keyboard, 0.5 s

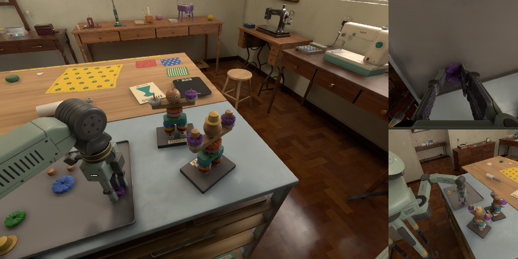R -222 463 291, 0 100 0, 3 0 100, 32. Base. Camera 1338, 0 64 77, 100 0 0

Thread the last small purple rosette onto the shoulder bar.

> d13 r80 w28 x7
